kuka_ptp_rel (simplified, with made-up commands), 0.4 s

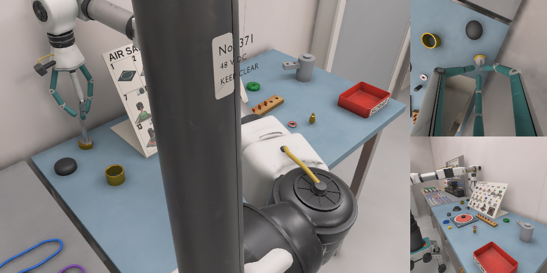R joints 104 18 -91 31 -87 97 -157, 761 -186 115, 0 0 -100, 99 -17 0, 21, tips 0 -17 199, 15 9 199, -14 8 199. Torso joints 281. Base. Camera -113 110 705, 60 -51 -62, -65 -76 -1

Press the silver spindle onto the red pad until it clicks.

PTP_REL {A1 -2.64, A2 0.12, A3 -0.19, A4 0.42, A5 -0.36, A6 -2.68, A7 0.24}
GRIP(21.6)
